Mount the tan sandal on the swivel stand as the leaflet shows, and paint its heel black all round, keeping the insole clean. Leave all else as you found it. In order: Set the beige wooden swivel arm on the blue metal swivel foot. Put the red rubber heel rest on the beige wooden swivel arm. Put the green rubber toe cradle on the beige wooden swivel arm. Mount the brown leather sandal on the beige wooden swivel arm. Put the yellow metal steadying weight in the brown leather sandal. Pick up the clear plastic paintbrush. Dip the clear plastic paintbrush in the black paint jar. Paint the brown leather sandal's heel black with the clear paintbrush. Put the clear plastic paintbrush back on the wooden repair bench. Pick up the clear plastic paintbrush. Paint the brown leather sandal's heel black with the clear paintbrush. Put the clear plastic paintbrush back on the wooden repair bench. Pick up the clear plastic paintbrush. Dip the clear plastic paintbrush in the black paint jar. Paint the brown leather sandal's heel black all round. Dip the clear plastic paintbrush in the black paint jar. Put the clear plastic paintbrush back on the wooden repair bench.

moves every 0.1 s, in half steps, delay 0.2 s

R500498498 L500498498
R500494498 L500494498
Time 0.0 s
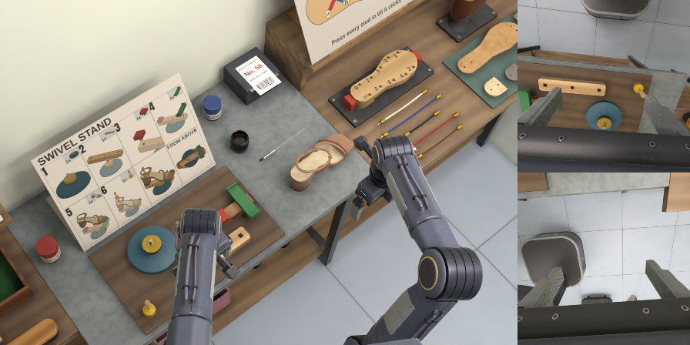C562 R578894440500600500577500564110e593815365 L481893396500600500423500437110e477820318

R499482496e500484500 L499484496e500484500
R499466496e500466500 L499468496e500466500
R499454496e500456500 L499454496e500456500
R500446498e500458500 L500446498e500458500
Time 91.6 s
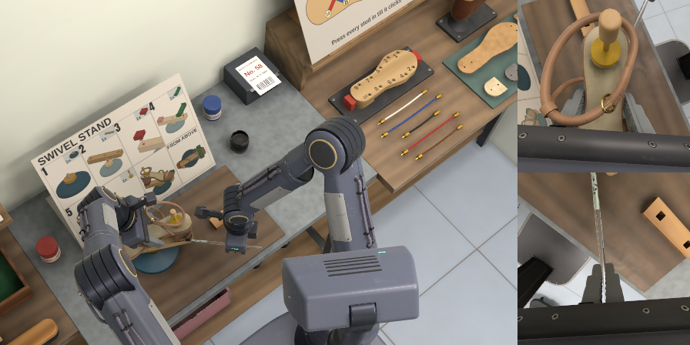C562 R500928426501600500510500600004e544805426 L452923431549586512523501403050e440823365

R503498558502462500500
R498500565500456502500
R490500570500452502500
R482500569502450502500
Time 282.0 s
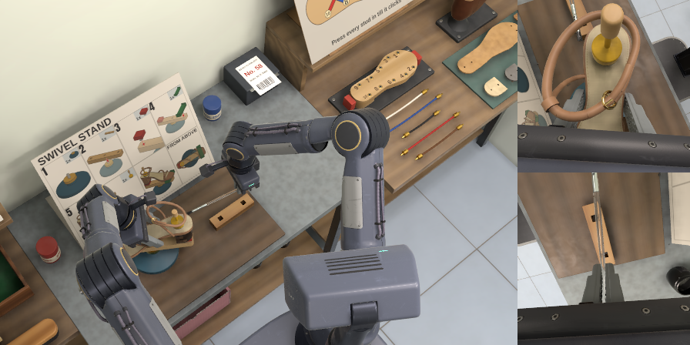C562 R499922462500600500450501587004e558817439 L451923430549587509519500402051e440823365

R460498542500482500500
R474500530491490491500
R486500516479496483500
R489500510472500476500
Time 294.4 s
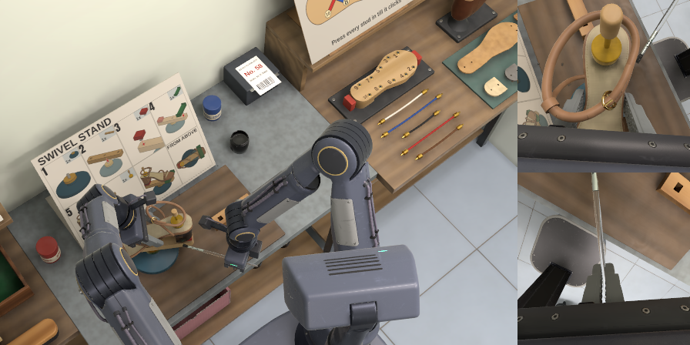C562 R501922412500600500529500596004e546800419 L451923431549587510520500402051e440823366

R463486485500514500500
R466496501
R487500524
R512500539
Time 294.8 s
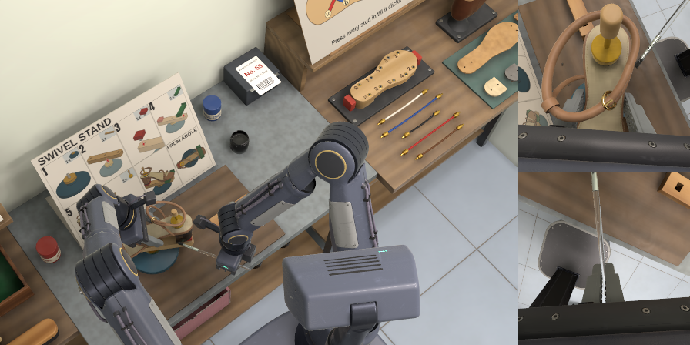C562 R497920410500600500538500593004e544799417 L451923431549587510520500402051e440823366

R519498530
R517500516
R515500504
R517500504
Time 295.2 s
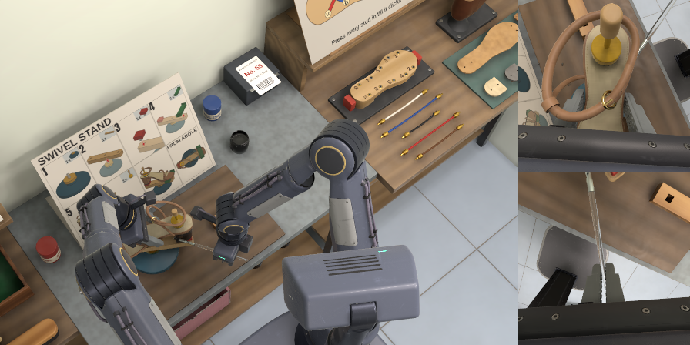C562 R496920415500600499536501593005e545800420 L452923431549587510520500402051e440823366

R517500504
R517500504
R517500506502504500500
R521500503
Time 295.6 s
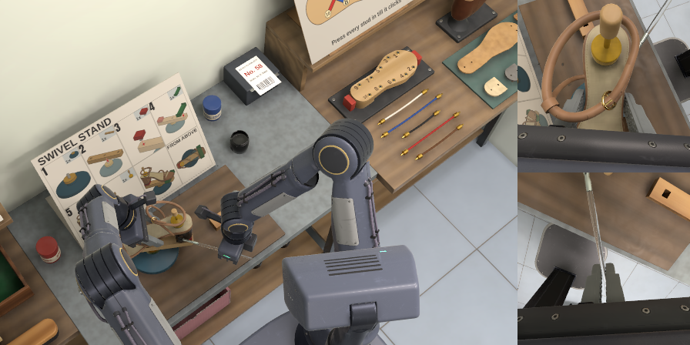C562 R499920416500600499536501593005e547800420 L451923431549587510520500402051e440823365

R519500477502510500500
R516500455502514500500
R523500478500498500500
R534498523500478500500
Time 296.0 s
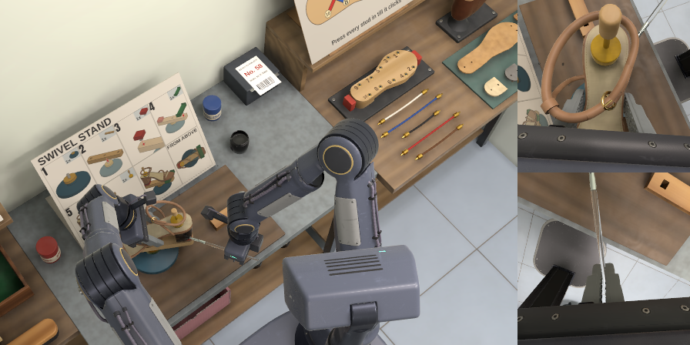C562 R502920416501600499536500593004e548799419 L451923431549587510521500402051e440823365

R539498559500468500500
R535498574500464500500
R526498577500464500500
R516498577500466500500
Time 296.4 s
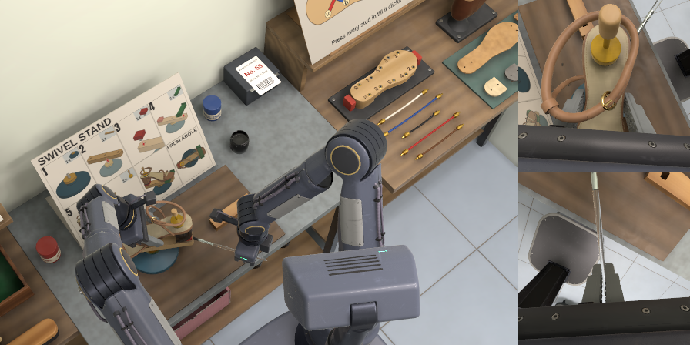C562 R508920417500600500528500596004e554798419 L451923431549587510520500402051e440823366

R505498576502466500500
R495500574502468500500
R483498575502466500500
R475498577500464500500
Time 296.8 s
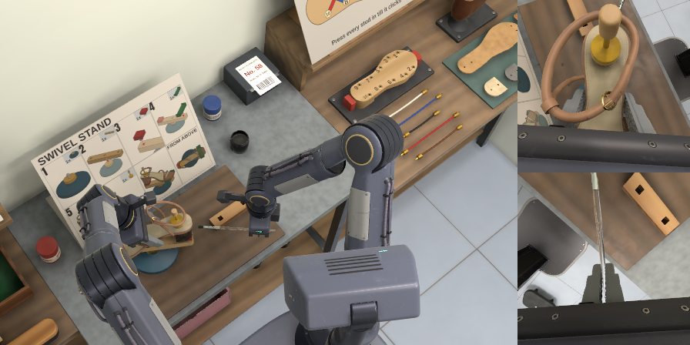C562 R512920434501600500503500600004e561801424 L451923431549587510520500402051e440823365

R468498568500466500500e496538539
R461498561502466500500
R453498553502466502500
R445498551500464502500
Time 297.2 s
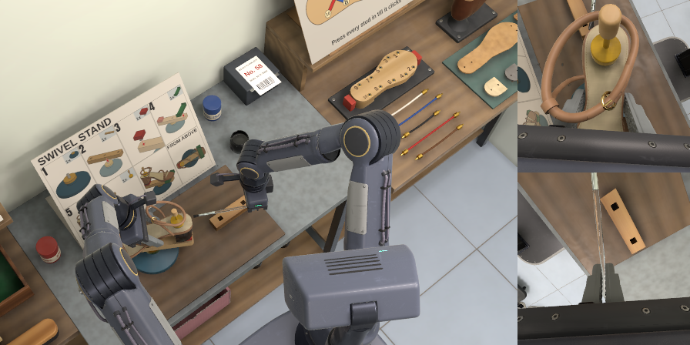C562 R507920450501600499478501597004e561808432 L451923431549587510520500402051e440823365

R443498553500464500500
R440498556502462500500
R446498555502466502500
R458498547500474500500
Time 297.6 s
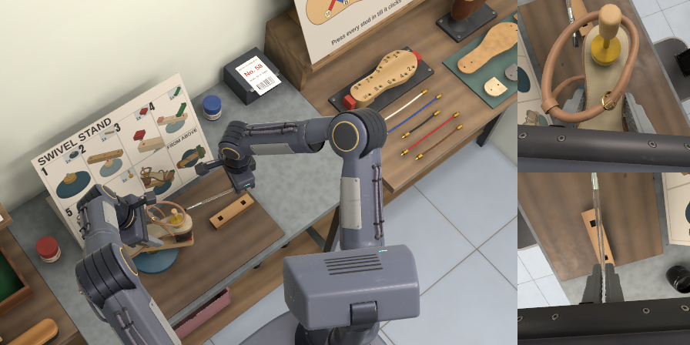C562 R496920462501600500453501588004e556816438 L451923431549587510520500402051e440823365

R474500532491484491500
R484502517479494483500
R487502510472500476500
R489500510468500473500
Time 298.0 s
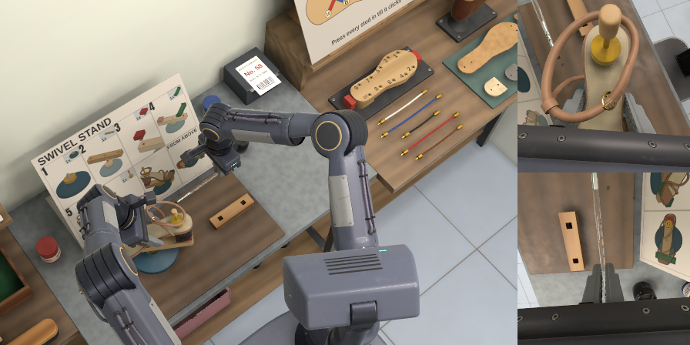C562 R487920472503600497437504577004e548825443 L451923431549587510520500402051e440823365

R491500507470500474500
R493500507475500480500
R496498503486500488500
R500498500495500495500
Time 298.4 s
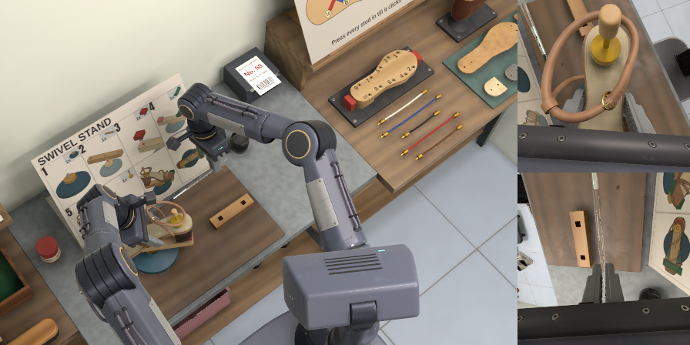C562 R485921475521595475440532573004e534841446 L451923431549587510520500402051e440823365

R502498498500500498500
hold
hold
R505498495514502510500
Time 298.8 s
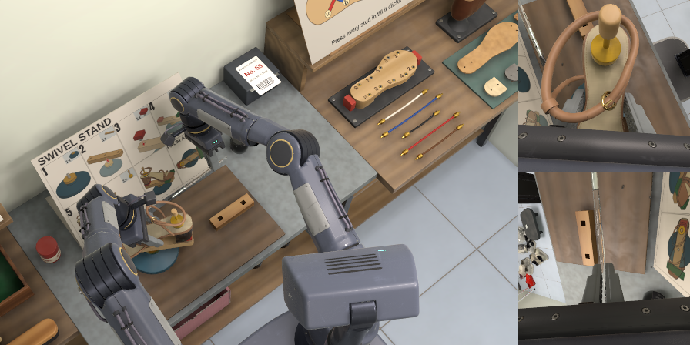C562 R484921476526591469442541570004e528848445 L451923431549587510520500402051e440823365

R511496490527504520500
R516492485535506529500
R518494483537508531500e590414491
R527494476530512524500
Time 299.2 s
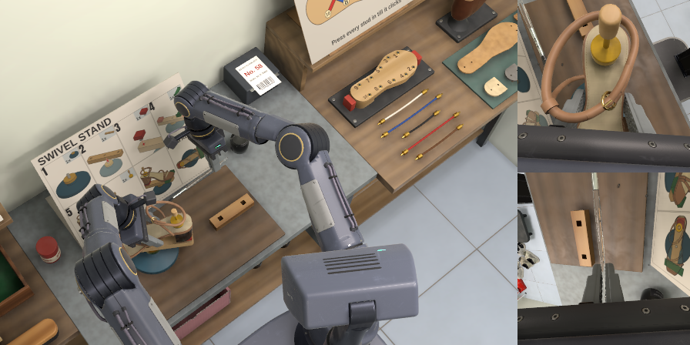C562 R485921475520595478440530575004e535839446 L451923431549587510519500402051e440823365

R538494468521514517500
R553492462511516508500
R566492456503516504500
R565492450500516500500
